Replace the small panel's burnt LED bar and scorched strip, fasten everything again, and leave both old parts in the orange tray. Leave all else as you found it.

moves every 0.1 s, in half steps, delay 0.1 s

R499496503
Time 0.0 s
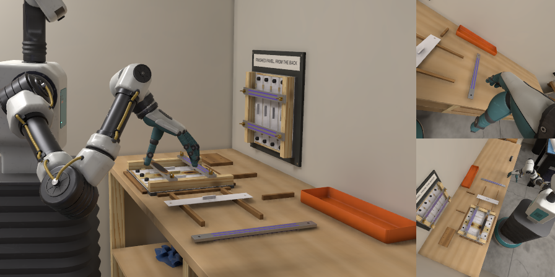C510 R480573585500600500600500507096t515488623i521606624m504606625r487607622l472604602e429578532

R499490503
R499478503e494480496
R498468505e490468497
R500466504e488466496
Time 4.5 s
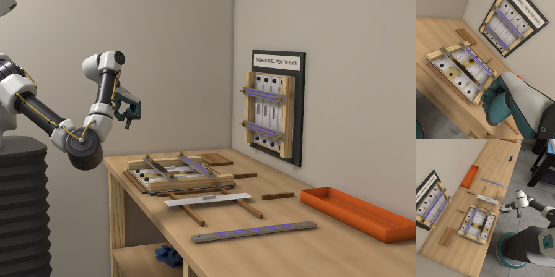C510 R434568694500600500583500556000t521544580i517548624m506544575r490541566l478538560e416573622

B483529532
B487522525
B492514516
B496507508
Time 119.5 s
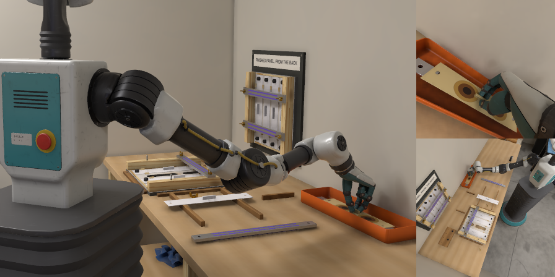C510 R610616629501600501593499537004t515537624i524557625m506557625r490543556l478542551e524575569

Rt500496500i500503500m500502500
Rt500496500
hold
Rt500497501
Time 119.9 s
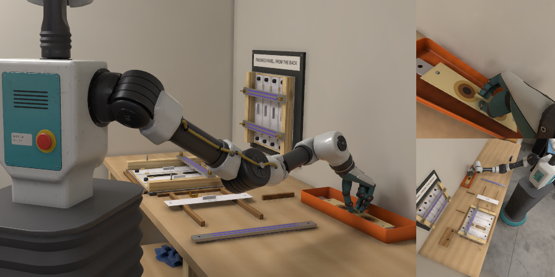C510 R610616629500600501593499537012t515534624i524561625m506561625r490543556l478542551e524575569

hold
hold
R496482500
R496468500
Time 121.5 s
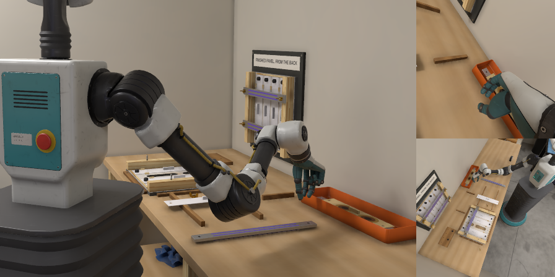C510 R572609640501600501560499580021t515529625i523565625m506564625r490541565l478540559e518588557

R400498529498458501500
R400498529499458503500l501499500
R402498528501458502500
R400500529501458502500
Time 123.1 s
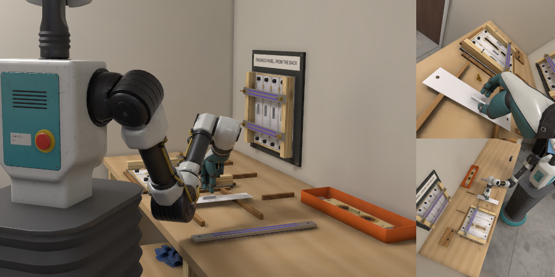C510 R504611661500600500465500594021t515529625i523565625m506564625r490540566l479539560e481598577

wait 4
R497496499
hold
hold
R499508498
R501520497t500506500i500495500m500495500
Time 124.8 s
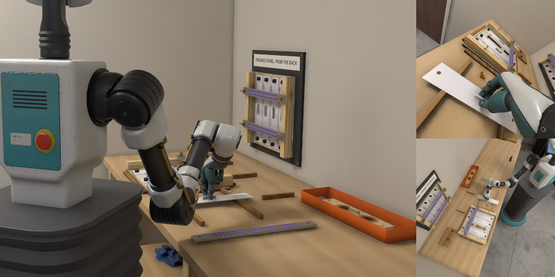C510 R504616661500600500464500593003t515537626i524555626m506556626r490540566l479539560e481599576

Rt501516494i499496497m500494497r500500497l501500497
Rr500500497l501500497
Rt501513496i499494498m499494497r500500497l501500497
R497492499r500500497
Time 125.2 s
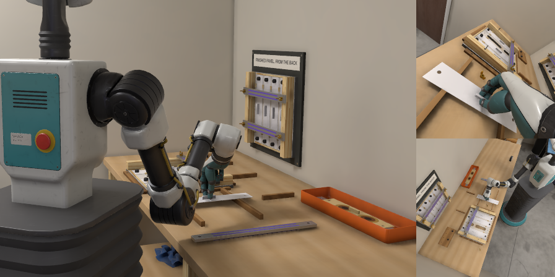C510 R504616661500600500464500593001t515540625i524556625m507556626r490540563l479539557e481599576

R497482499r500500497l500500498
R494466502500498500500r500500497l500500498
R485452506500494500500
R474440510500488500500r500501497l500501498
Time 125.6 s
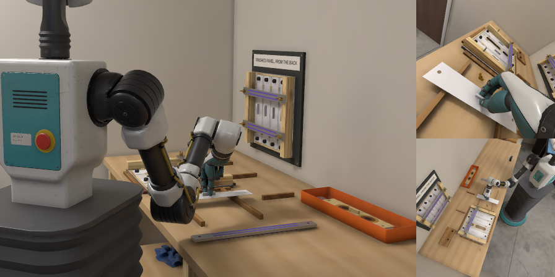C510 R504613661500600500463500593001t515540625i524556626m506556626r490540559l479539554e481598577

R464430513500482500500
R465432515500480500500
R467440515500482500500r499501499l500501499
R476456509500488500500
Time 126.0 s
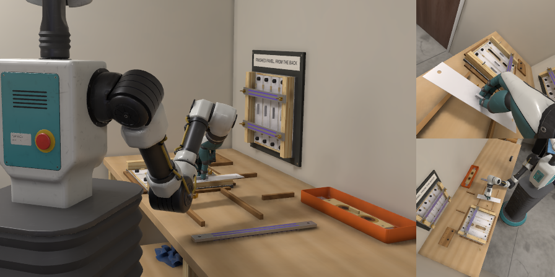C510 R498600664500600500453500588001t515540625i524556626m506556626r490541557l479540552e479593584

R482470504500492500500
R490482502r500502499l500501499
hold
hold
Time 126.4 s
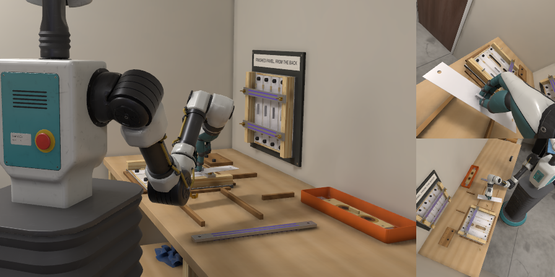C510 R495595665500600500448500586001t515540625i524556626m506556626r490542556l478542551e478590589

R497496499
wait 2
B502504498
B504511495
B508519492
B511527488
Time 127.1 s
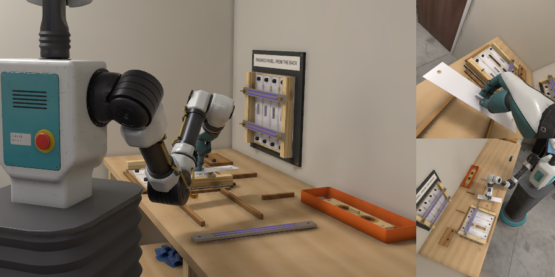C510 R495595665500600500449500586001t515540625i524556626m506556626r490543556l478542551e477590590

B515534485
B518541482
B520547479
B522553476
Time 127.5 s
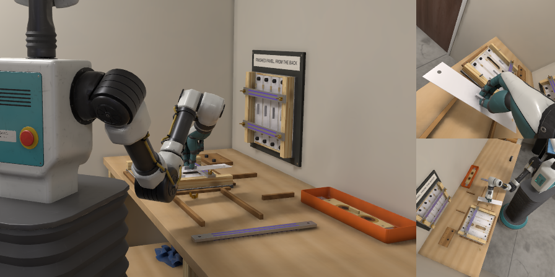C510 R489595671500600500452500588001t515540625i524556626m506556626r490543556l478542551e467590598

B525558474
B527562473
B528564472
B529567470
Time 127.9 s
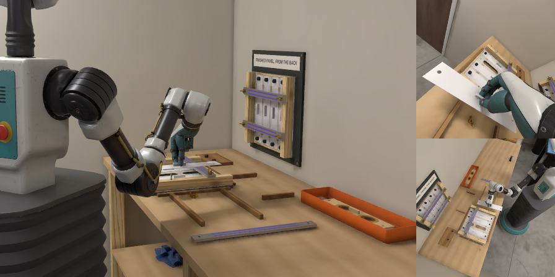C510 R479595684500600500459500591001t515540625i524556626m506556626r490543556l478542551e452590611

B530568469
B530568469
Ri498493498 B530567470
B529566471
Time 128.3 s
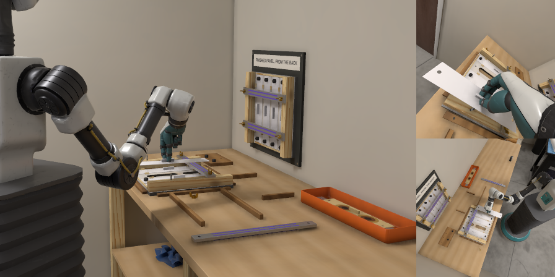C510 R468595699500600500467500594001t515540625i524556626m506556626r490543556l478542551e436590628

B528563472
B526559474
B524555475
B521549478
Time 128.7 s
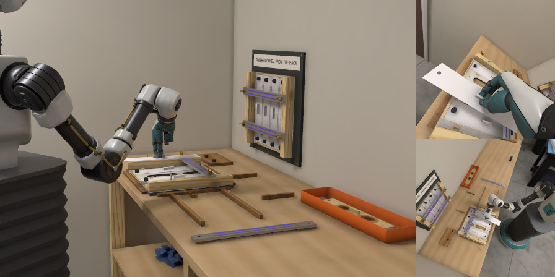C510 R460595715500600500475500597001t515540625i524556626m506556626r490543556l478542551e422590646

B518544480
B515537484
B512529487
B510522490
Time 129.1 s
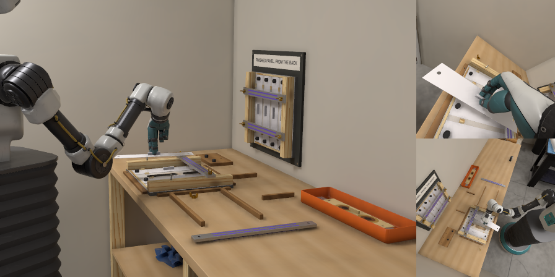C510 R454595726500600500481500598001t515540625i524556626m506556626r490543556l478542551e413590659

B506514493
B503507497
hold
hold
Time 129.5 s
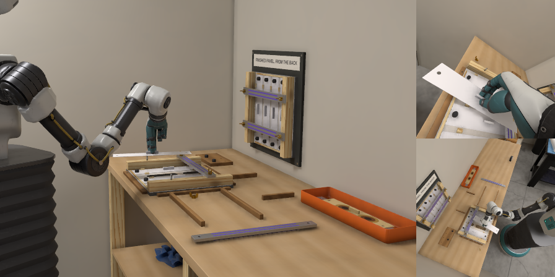C510 R453595730500600500483500599001t515540625i524556626m506556626r490543556l478542551e409590664

hold
hold
hold
hold
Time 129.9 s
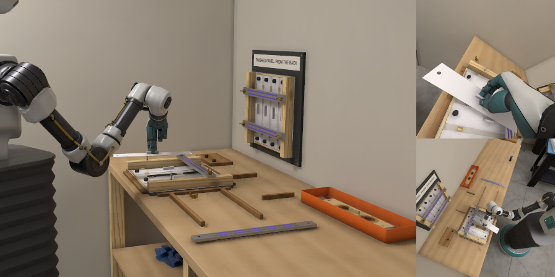C510 R453595729500600500483500599001t515540625i524556626m506556626r490543556l478542551e410590664

hold
hold
R494502502500498500500
R491510505500494500500
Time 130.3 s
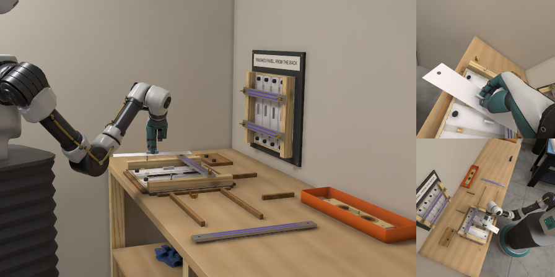C510 R453595729500600500483500598001t515540625i524556626m506556626r490543556l478542551e409590665

R485526512500490500500
R481538518500486500500
R476548522500482500500
R478550521500482500500
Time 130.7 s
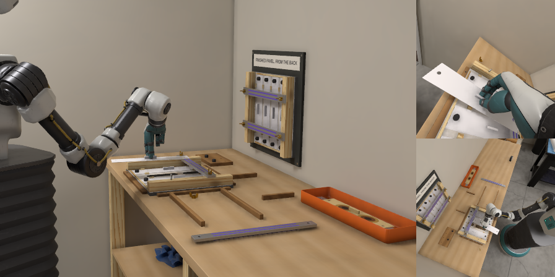C510 R450602732500600500475500597001t515540625i524556626m506556626r490543556l478542551e407591665

R481548518500484500500
R484538515502488499500
R490526508
R494516502499498498500
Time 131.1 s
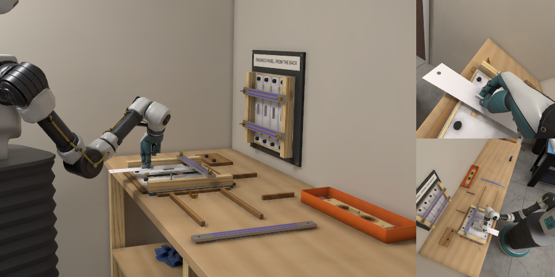C510 R448610735500600500466500594001t515540625i524556626m506556626r490543556l478542551e405592665

R497506499
R496500500500500500500
hold
hold
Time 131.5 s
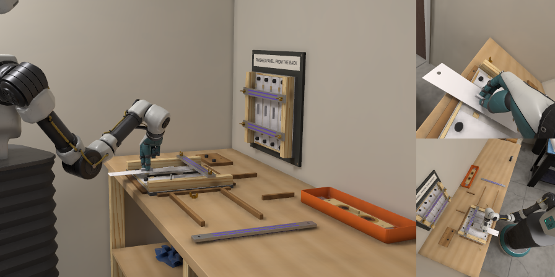C510 R447613736500600500465500594001t515540625i524556626m506556626r490543556l478542551e404592665

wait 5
R500496500
hold
hold
hold
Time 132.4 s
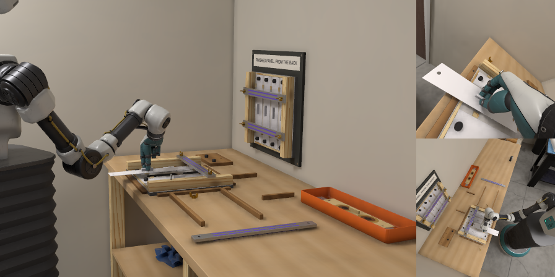C510 R447613736500600500465500594001t515540625i524556626m506556626r490543556l478542551e404592665

R503500501501498502500
R512502504501496504500
R527502509
R540500515
R551498521
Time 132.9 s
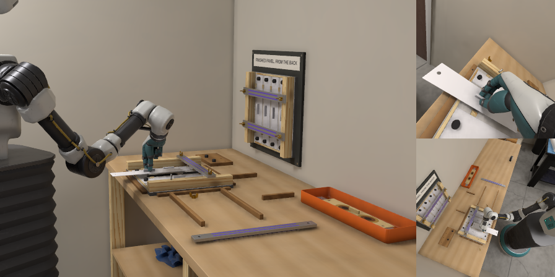C510 R450614737498600500463499593001t515540625i524556626m506556626r490543556l478542551e408591665

R559498525
R562498524502500499500
R560500522
R553500521
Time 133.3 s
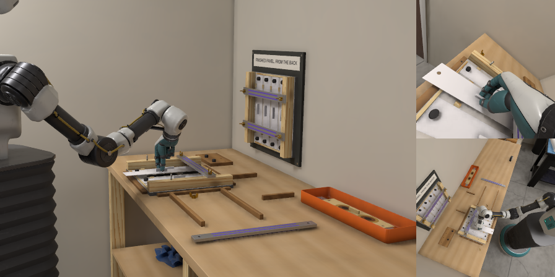C510 R462614741498600500463499593001t515540625i524556626m506556626r490543556l478542551e417582668

R542500516
R527506509
R510512505
R501512502
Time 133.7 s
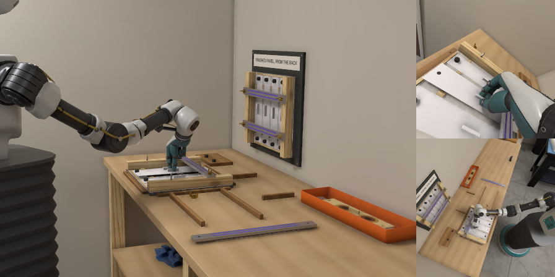C510 R471615745498600501463499593001t515540625i524556626m506556626r490543556l478542551e424573672

R498504501
hold
R497498499t502512496i498492497
hold
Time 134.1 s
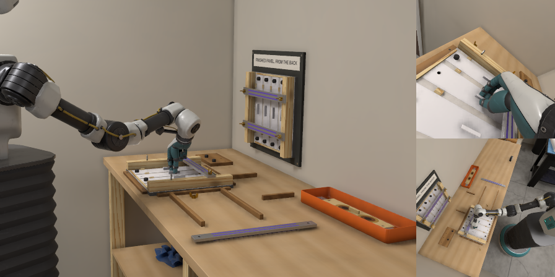C510 R472617745498600501463498593001t515540625i524556626m506556626r490543556l478542551e424572672

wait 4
Rt501506498i500496499m500497499
Rt500499500i500499500m500499500
Rt500498500i500502500m500502500
Rt500496500i500504500m500504500
Rt500493499i500507499m500507499r500499502l500499501
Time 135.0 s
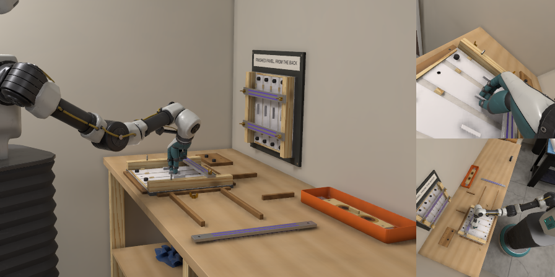C510 R472618745498600501463498593005t515537625i523557626m506557626r490543556l478542551e424572672

Ri500505499m500504499r500497503l501497503
Ri500501500m500501500r500498506l500499504
Rt500499500r500499504l500499503
Rt500501500l501499506
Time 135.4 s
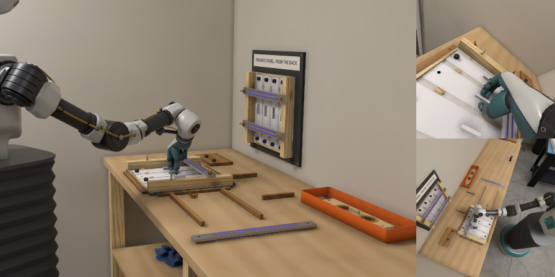C510 R472618745498600501463499593016t515531624i523562625m506562625r490540560l478540554e424572672

Rt500502500r500500502
Rr500500502
Rr500500502
Rr500500502
R496494500r500500502
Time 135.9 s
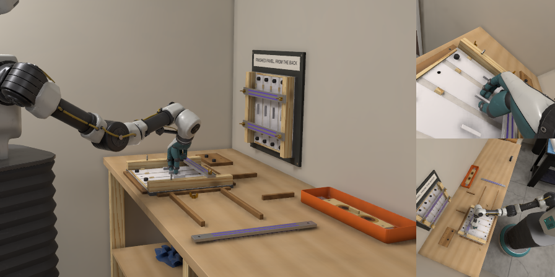C510 R472618745498600501463499593013t515533624i523561626m506561625r490540564l479539559e424572672

R496482500r500500502
R497468499
R502458489500506500500
R507458474500516500500t500494500i500506500m500506500
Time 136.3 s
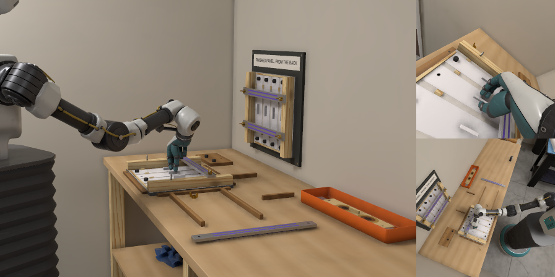C510 R472614745498600501463498593013t515533624i523561626m506561625r490540566l479539559e424572672

R518464451500530500500t500485500i500515500m500515500
R526468433500540500500
R531472422500546500500
R531478418498548501500
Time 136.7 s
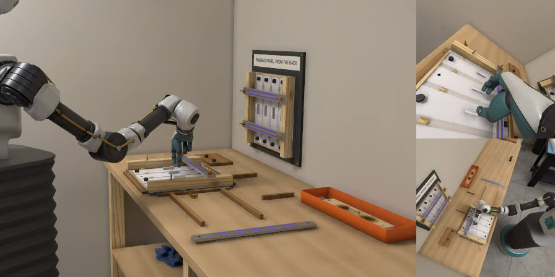C510 R476607735499600502484498599040t515520624i523574626m506575625r490540566l479539559e424580665

R531482418498550501500
R531486418498550501500
R531488418500550500500
R531490418500550500500
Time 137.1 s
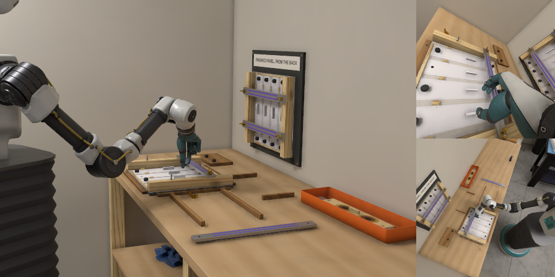C510 R482605720499600501515499599043t515518624i523576626m506576625r490540566l479539559e425589651

R531492418499550498500
R533492417497550499500
R531494418498550501500
R533494417498550501500
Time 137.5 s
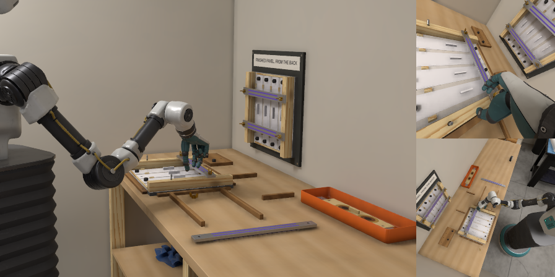C510 R489604704500600502547499588043t515518624i523576626m506576625r490540566l479539559e426593636

R531496418500550500500
R531496418500550500500
R531498418498550501500
R531498418498550501500
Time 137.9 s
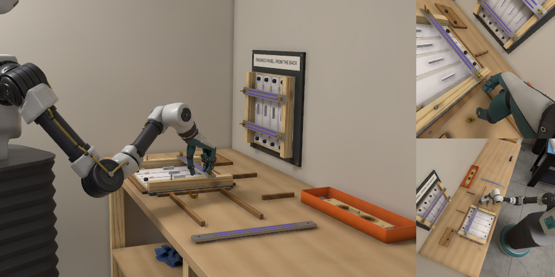C510 R497603685500600502578499563043t515518624i523576626m506576625r490540566l479539559e428594621

R531500418497550499500
R533500417499550498500
R533502417500550500500
R533500417500550500500
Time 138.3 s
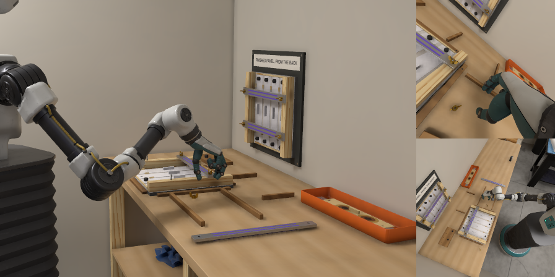C510 R504604669501600501594499533043t515518624i523576626m506576625r490540566l479539559e430591609

R531502418498550501500
R531502418498550501500
R531504418498550501500
R531504418498550501500
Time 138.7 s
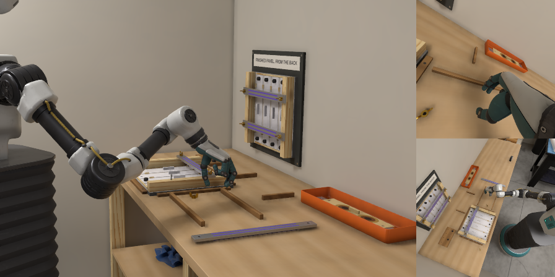C510 R511605652500600501600500499043t515518624i523576626m506576625r490540566l479539559e433586598

R533506417500550500500
R533506417499550498500
R531508418497550499500
R530508420498550501500
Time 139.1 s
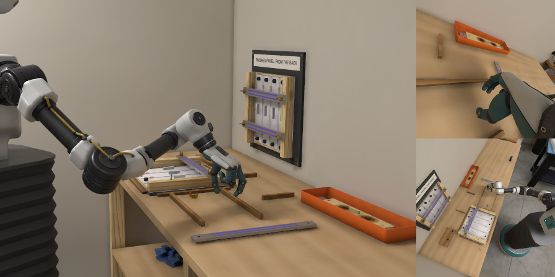C510 R518607636501600501594500465043t515518624i523576626m506576625r490540566l479539559e436580591

R530508420500550500500
R532508420500550500500
R532510420498550501500
R534512419498550501500
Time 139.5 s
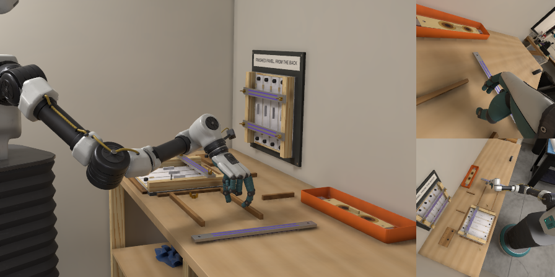C510 R525609619500600501576500435043t515518624i523576626m506576625r490540566l479539559e438577591

R532514420498550501500
R530514420499548498500
R526514428499544498500
R522512440500536500500
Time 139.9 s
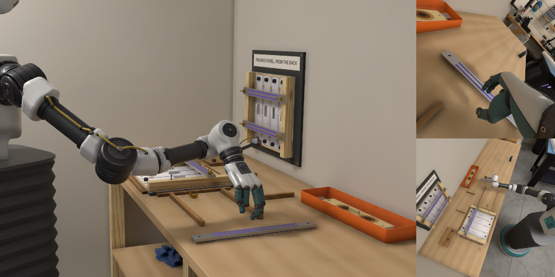C510 R532613603500600500550500413043t515518624i523576626m506576625r490540566l479539559e442575597

R513508461498524501500
R506506476497514499500
R500502489497508499500
hold
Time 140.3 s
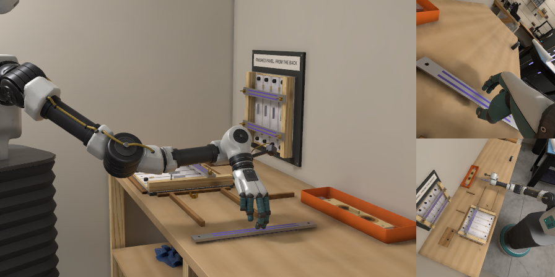C510 R535615596500600500536500407043t515518624i523576626m506576625r490540566l479539559e445573603

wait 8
R496494500
hold
hold
hold
R496508500502500499500
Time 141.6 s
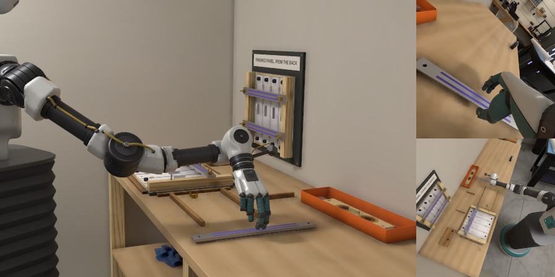C510 R535615595500600500535500406043t515518624i523576626m506576625r490540566l479539559e446573604

R496518500
R496524500
R496520500
R496510501
